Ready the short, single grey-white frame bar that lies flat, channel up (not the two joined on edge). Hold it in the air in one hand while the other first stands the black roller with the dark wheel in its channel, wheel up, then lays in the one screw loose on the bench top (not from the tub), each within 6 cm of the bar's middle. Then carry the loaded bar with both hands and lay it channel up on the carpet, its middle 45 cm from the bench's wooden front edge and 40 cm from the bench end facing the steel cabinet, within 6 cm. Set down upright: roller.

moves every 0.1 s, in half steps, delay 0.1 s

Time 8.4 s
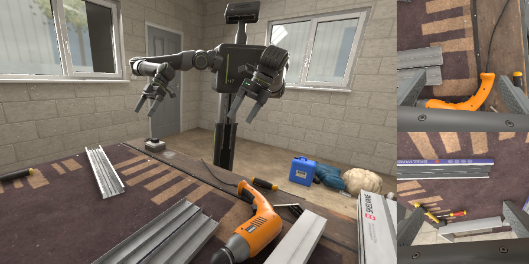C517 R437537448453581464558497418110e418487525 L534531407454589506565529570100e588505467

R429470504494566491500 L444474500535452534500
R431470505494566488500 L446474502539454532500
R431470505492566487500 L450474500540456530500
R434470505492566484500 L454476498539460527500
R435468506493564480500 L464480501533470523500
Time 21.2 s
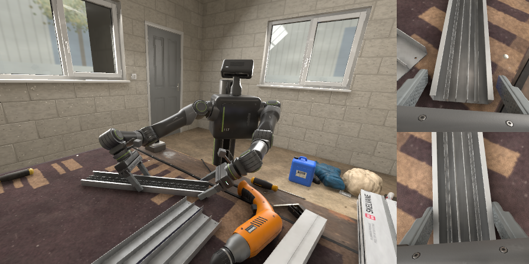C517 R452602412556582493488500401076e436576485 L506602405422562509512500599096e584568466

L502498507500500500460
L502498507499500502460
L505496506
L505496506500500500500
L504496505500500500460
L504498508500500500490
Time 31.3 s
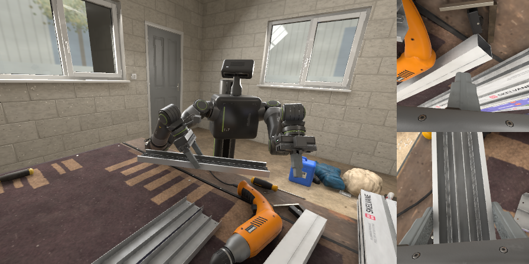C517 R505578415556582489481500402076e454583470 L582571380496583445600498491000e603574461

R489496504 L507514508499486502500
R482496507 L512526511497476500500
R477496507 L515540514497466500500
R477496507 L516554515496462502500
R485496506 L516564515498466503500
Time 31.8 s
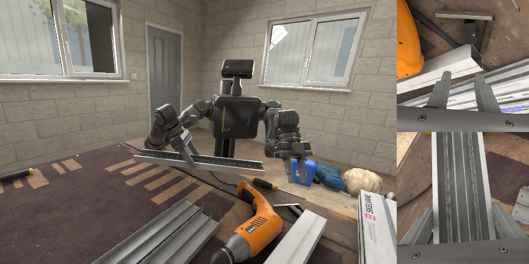C517 R500578416556582489481500402076e449581473 L585580382509582444599499516032e598582466

R494496505 L514562511499476502500
L510556507500486500500
L504542505
L500528503
L500512503
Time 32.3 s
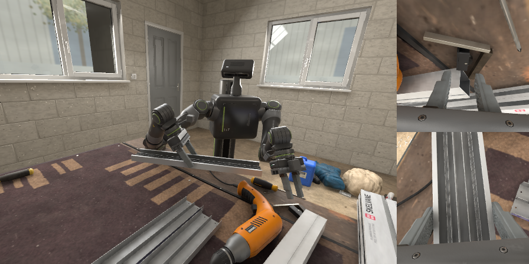C517 R499578416556582489481500402076e448580473 L586594383516582445596500528032e596590471

hold
hold
L502502501
L503510500
L502520497
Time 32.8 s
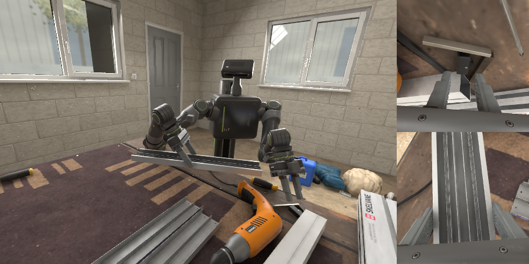C517 R499578416556582489481500402076e448580473 L586596383516582445596500528032e596591472

L502526497
L502526497
L501524498
L502516501
L502508504500500500468
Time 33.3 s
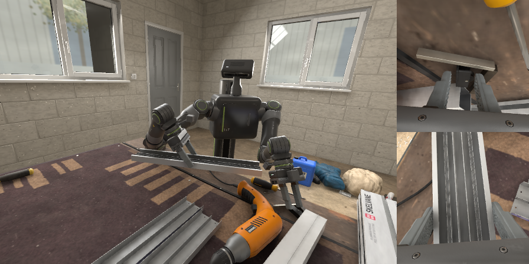C517 R499578416556582489481500402076e448580473 L586602382516582445596500528032e596593473

hold
hold
L502498501
hold
hold
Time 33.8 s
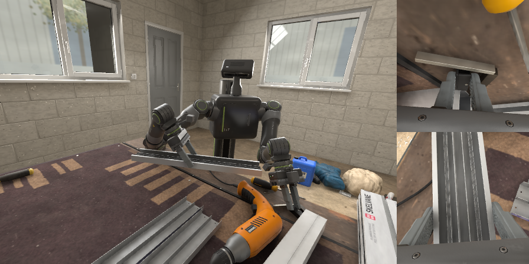C517 R499578416556582489481500402076e448580473 L586603382516582445596500528019e596593473

hold
L502492504
L502486504
L504472505
L505460506
L510448510499498502500
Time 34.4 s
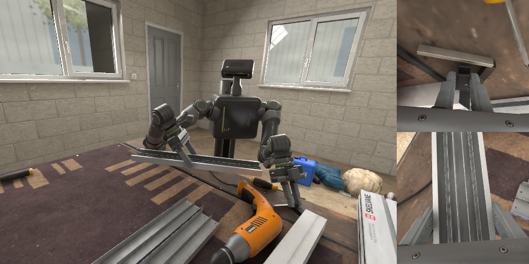C517 R499578416556582489481500402076e448580473 L587598382516582445596500528019e596591472

L514442511498494506500
L518448509494484518500
L522460507493474530500
L525478504491462546500
L526492499489454557500
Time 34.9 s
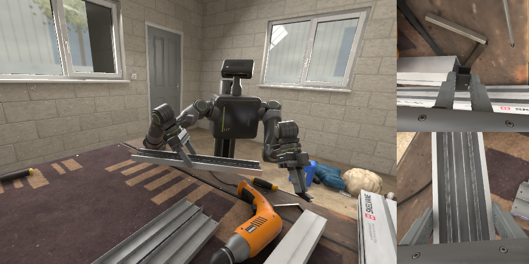C517 R499578416556582489481500402076e448580473 L591586384508582443586523545019e602589469

L527502498490448563500
L527502498492446567500
L527502498494446568500
L528502499498446569500
L527502501501448568500
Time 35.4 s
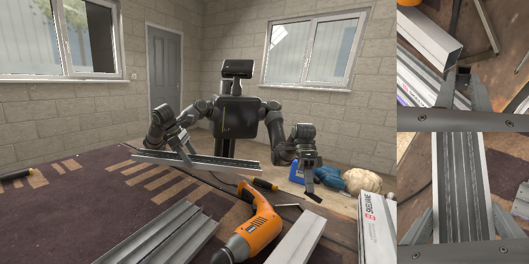C517 R499578416556582489481500402076e448580473 L599587382488577437526563573019e616594470

L526502499504448571500
L527502498506448572500
L527502498508450572500
L527500501513454572500
L527500501516456572500
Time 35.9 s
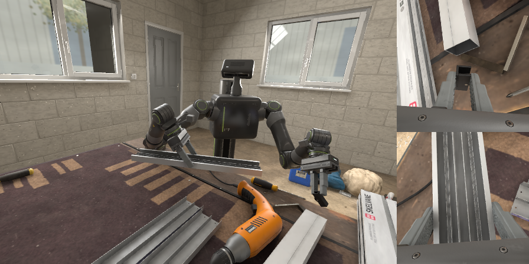C517 R499578416556582489481500402076e448580473 L605588382470568433450549572019e630599473

L526500499515458569500
L524502498516462565500
L520500500514470551500
L514500501511478536500
L509498502505488519500
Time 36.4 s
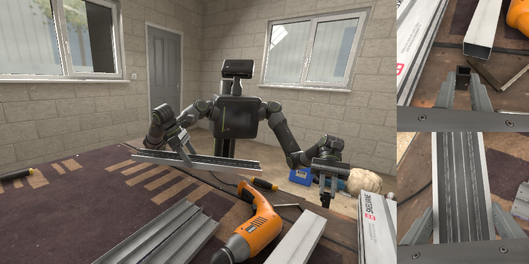C517 R499578416556582489481500402076e448580474 L611589381458558430415503553019e640601477

hold
hold
hold
L502504501500502500500
L506510499
L511518496500504500500
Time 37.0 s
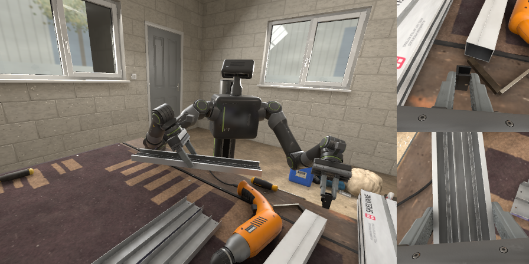C517 R499578416556582489481500402076e448580474 L612590380457558430415500552019e641601478

L512526494500506500500
L512528494500506500500
L510524497
L507518500
L503512502500500500513
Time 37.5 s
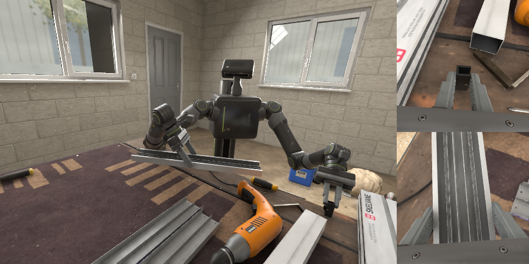C517 R499578416556582489481500402076e448580473 L614597379455558432417500556019e642602479

hold
hold
R502498501
hold
hold
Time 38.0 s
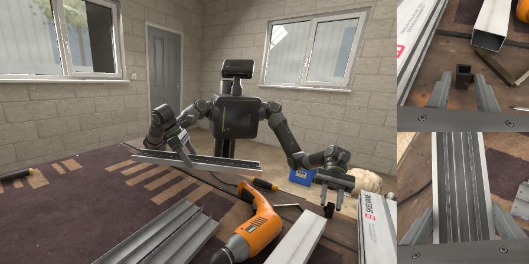C517 R499578416556582489481500402076e448580473 L614598379455558432417500556032e642603479

hold
L502492501
L502484501
L502472504498502499500
L502460504498502496500
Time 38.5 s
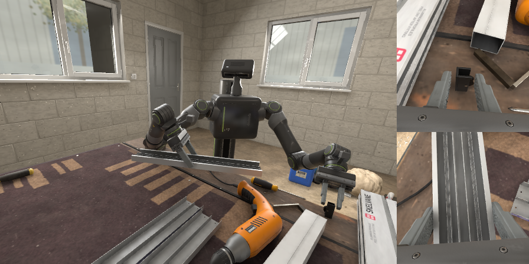C517 R499578416556582489481500402076e448580473 L614595378455558432417500556032e642602479

L500458503499504484500
L499460502497508470500
L497474500495514454500
L499488502495518441500
L498498503498522433500
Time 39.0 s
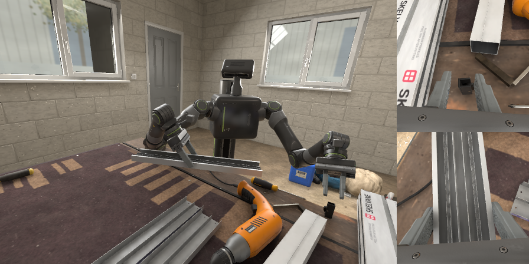C517 R499578416556582489481500402076e448580473 L614587378466567434426524562032e640596473

L498504503500526430500
L499504502504528428500
L500502503509530429500
L499502504513532430500
L499502504515532431500
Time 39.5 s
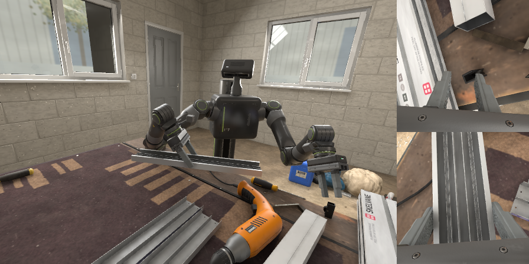C517 R499578416556582489481500402076e448580473 L613588378500581441474557578032e625590467

L499500504519532432500
L501500506524532433500
L501498506527532435500
L501498506528530436500
L500496503528528441500
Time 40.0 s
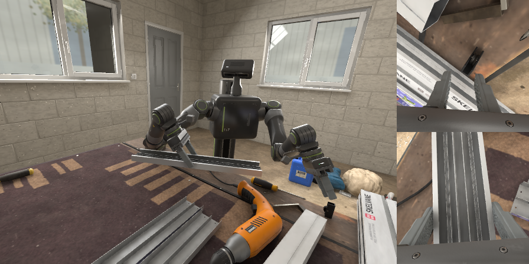C517 R499578416556582489481500402076e448580473 L612588379540580455536532588032e607583464

L500496503527526448500
L501496506523518460500
L499496504516512472500
L502496504508506486500
hold
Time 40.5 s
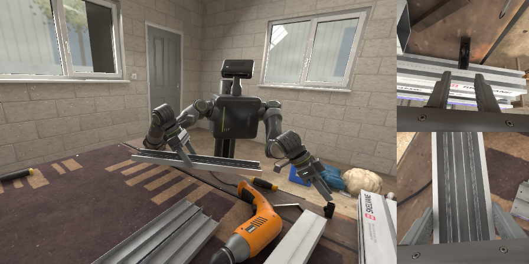C517 R499578416556582489481500402076e448580473 L611588379559571461555500583032e600580464

L503498502500500500500
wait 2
L500506503
L500516503
L500530503
L502538501
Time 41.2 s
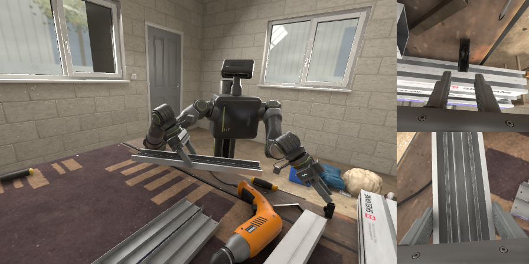C517 R499578416556582489481500402076e448580473 L611590379559571461555500583032e600581465

L503540502
L502536504
L500530503
L500520503500500500468
L502508504
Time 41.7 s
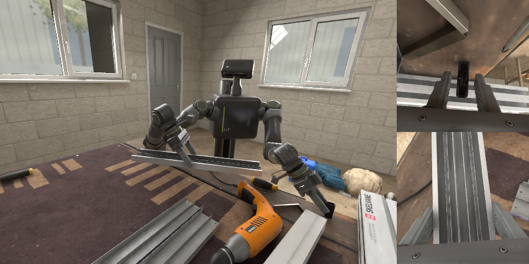C517 R499578416556582489481500402076e448580473 L611600379559571461555500583032e600585467

hold
hold
hold
hold
hold
hold
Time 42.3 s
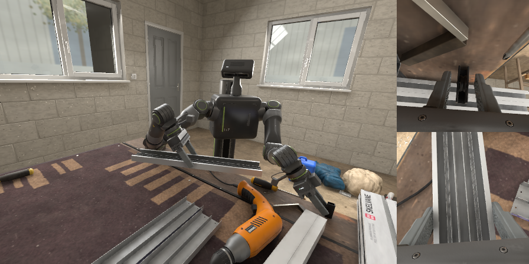C517 R499578416556582489481500402076e448580473 L611601379559571461555500583018e600585467

hold
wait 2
L502490501
L502480501
L502464504
L502446504
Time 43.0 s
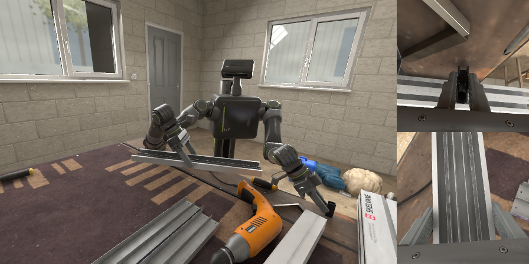C517 R499578416556582489481500402076e448580473 L611599379559571461555500583015e600584467

L502430504
L502418504
L500410503
L496410505499502502500
L478422509497504510500
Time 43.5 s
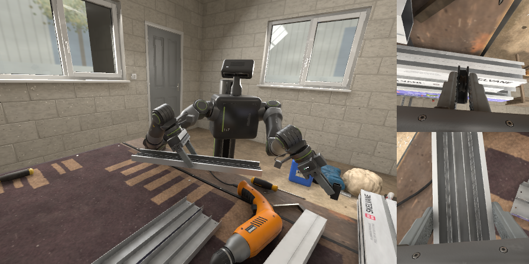C517 R499578416556582489481500402076e448580473 L611578379558571461556500583015e601572461

L456438512495504519500
L427460517496506532500
L400478522496510545500
L382490526497508553500
L373496532502506560500
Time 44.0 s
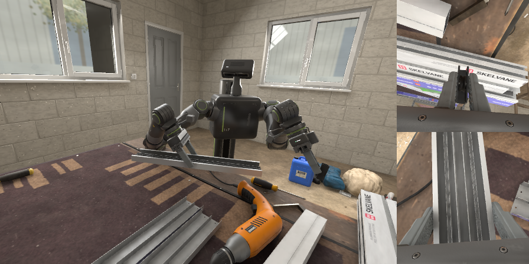C517 R499578416556582489481500402076e448580473 L592566383534583455558519579015e596565460

L371496535507502563500
L371494538513500562500
L370494542521498561500
L371494545528496559500
L371492548535496557500
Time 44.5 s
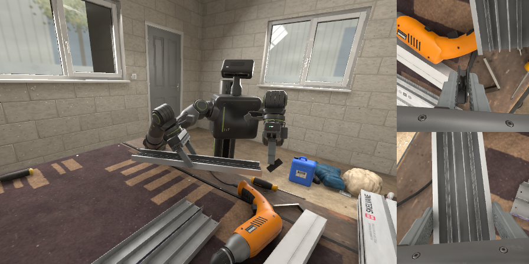C517 R499578416556582489481500402076e448580473 L556565392483593466541538583015e592560460

L372490549539494555500
L374490550544494551500
L377490550546494548500
L392488543544494541500
L409488537540494533500
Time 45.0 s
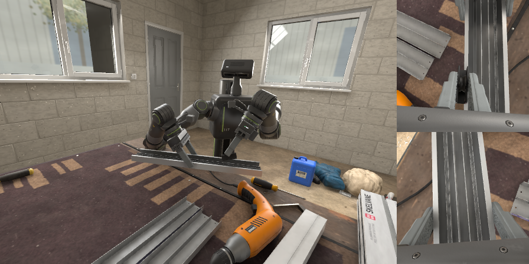C517 R499578416556582489481500402076e448580473 L522562405443582500523516596015e586550461

L437490527527496523500
L463494519516498515500
L484498511510498507500
hold
hold
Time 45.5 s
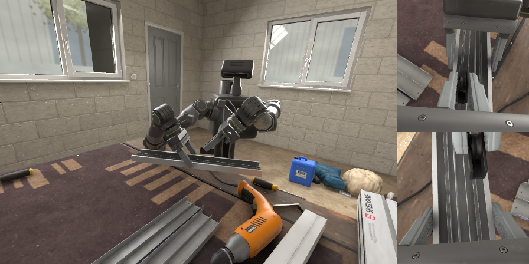C517 R499578416556582489481500402076e448580473 L509561409431571513519500598015e583544462

hold
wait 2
L506498509
hold
L506500509
hold
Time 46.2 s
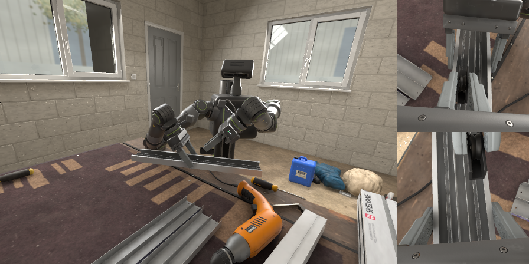C517 R499578416556582489481500402076e448580473 L509561409431571513519500598015e583546462

hold
L501502506
L501510506
L498520506
L498528506
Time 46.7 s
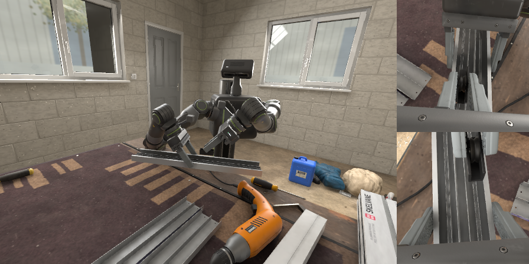C517 R499578416556582489481500402076e448580473 L509563410431571513519500598015e583548462

L498532506
L498532506
L500526507
L502518507
L504510505
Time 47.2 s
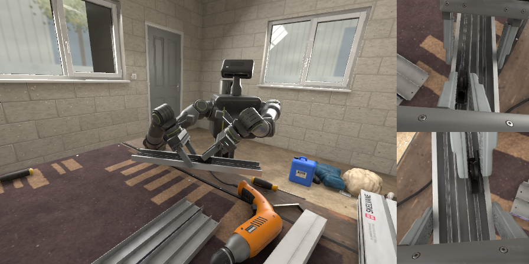C517 R499578416556582489481500402076e448580473 L508571410431571513519500598015e582553463

L504506505499500502513
hold
hold
hold
hold
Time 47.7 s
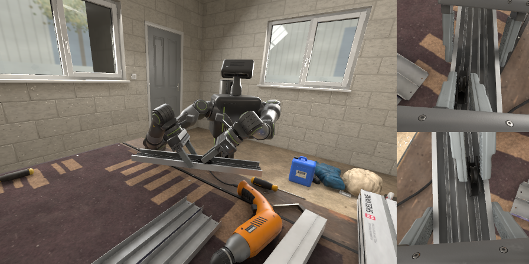C517 R499578416556582489481500402076e448580473 L508573410431571513519500598028e582555463

hold
L504496505
L506490505
L509482504
L518474506498496496500
L531470506497490490500
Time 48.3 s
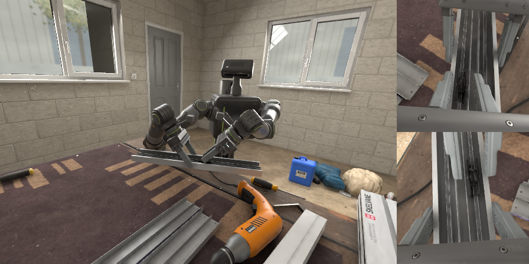C517 R499578416556582489481500402076e448580473 L509570410431571513519500598028e583554463

L551476506496482485500
L568482506496474482509
L582494502496470485500
L594504496496470489500
L600508491497472498500
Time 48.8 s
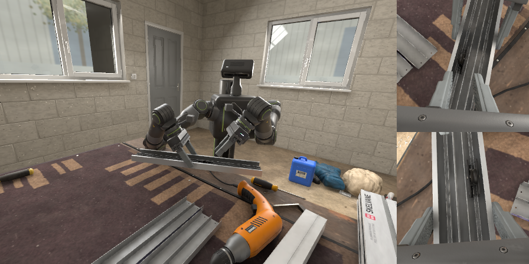C517 R499578416556582489481500402076e448580473 L523566410439580498500503600028e586564463

L600506488500474507500
L601506486500476513500
L600506488499474512500
L598508494499470512500
L595516497500466507500
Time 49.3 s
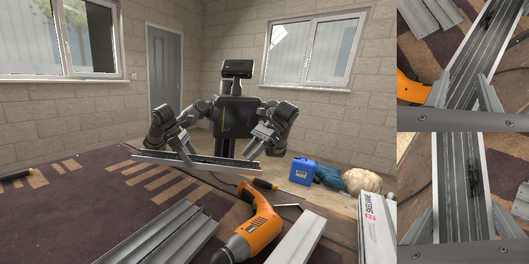C517 R499578416556582489481500402076e448580473 L552568406438575479471503596037e605582464

L584534499502460501500
L569552502504456498500
L548568506508456493500
L527574508511460488500
L510566507511468488500
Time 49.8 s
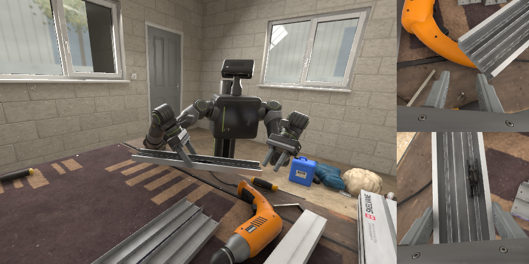C517 R499578416556582489481500402076e448580473 L571581405451577460437500578037e606597473

L501550506509478492500
L499528504506488495500
hold
hold
hold
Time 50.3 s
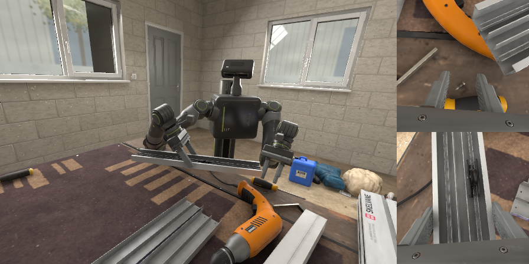C517 R499578416556582489481500402076e448580473 L571591406461582458427500568037e601600477

hold
hold
L500498500
L498498499
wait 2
L500508503500502500496
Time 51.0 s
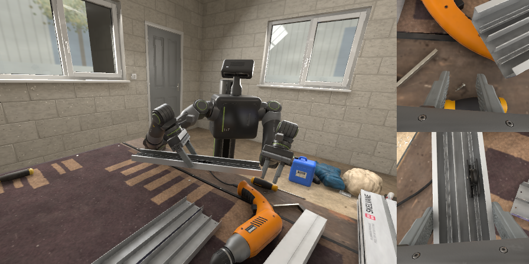C517 R499578416556582489481500402076e448580473 L571591406461582458427500568037e601600477

L500520503500504500500
L499534504500504500500
L499544504499506502500
L499544504
L499538504500504500500
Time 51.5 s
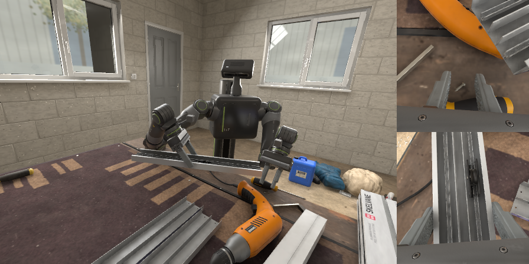C517 R499578416556582489481500402076e448580473 L570599406459582460429500571033e600605482

L499526504
L500512503498500499467
L500504503
L502500501500500500500
hold
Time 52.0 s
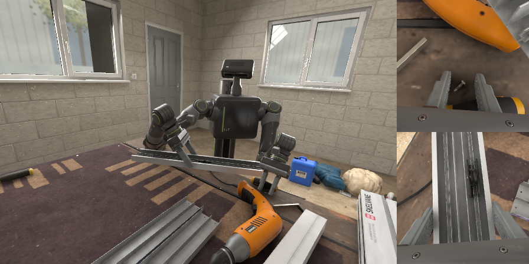C517 R499578416556582489481500402076e448580473 L570604406459582460430500571027e599606484

L503498502
hold
hold
L500492503
L500482503
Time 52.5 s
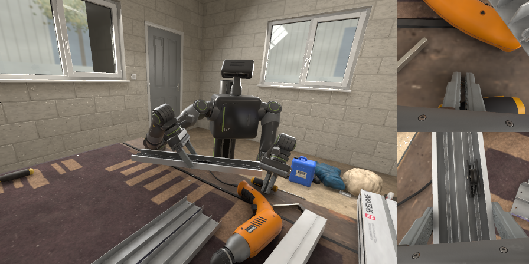C517 R499578416556582489481500402076e448580473 L570604406459582460430500572006e599606483

L502462501498504503500
L502444501495506506500
L502424501492510511500
L499410502489514514500
L492402501488522516500
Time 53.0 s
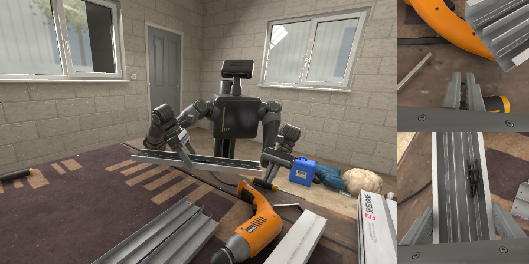C517 R499578416556582489481500402076e448580473 L569587406450576459436499577006e605600476

L481404505488528516500
L459418511490536513500
L434434515493544510500
L410456519496548505500
L395476526498552503500
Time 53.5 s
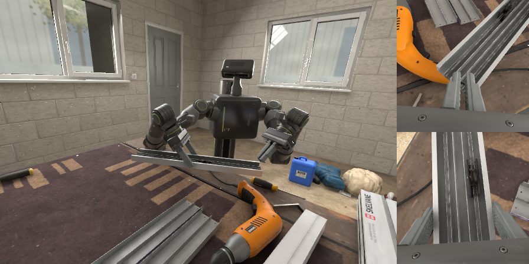C517 R499578416556582489481500402076e448580473 L558569408432568472463500593006e609589467

L388490528498552503500
L385494528498550503500
L385494528499548504500
L390494529499546504500
L402494526500540503500
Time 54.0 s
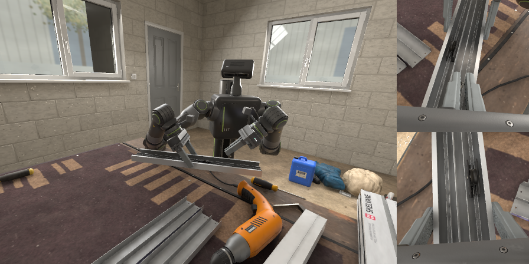C517 R499578416556582489481500402076e448580473 L526566415425566507510501599006e593576465

L417494523500532503500
L442496516500522503500
L467498510502512501500
L488498506
hold
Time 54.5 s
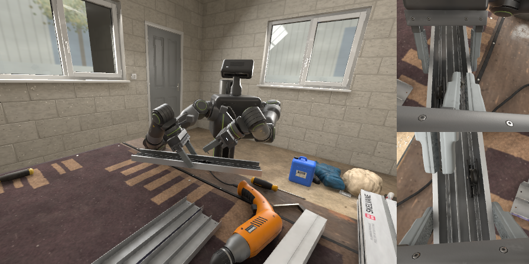C517 R499578416556582489481500402076e448580473 L509566419428565525533500595006e583558463

hold
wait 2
L504498505
hold
hold
L504498505
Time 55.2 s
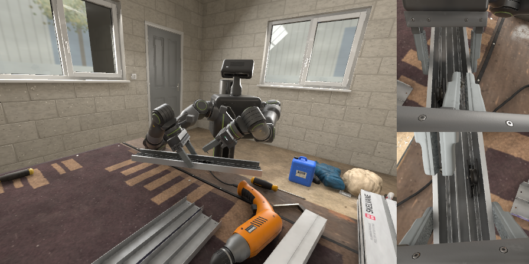C517 R499578416556582489481500402076e448580473 L509566419428565525532500595006e583559463

hold
hold
L501504506
L498510506
L497514508500498500500
L497518508
